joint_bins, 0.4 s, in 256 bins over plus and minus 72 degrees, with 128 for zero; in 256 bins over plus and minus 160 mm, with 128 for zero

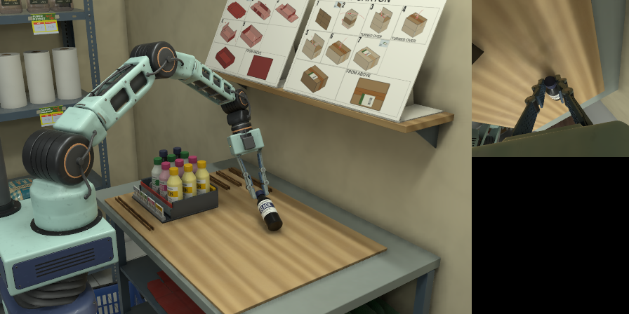R joints -27 60 -12 64 -15 64 -41, 634 115 92, 3 -42 -91, 93 -31 17, 26. Torso joints 437. Base. Camera -231 -1043 726, 53 78 -34, 83 -56 -1

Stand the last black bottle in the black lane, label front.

142 87 135 175 148 86 138 0 128 128 128 128
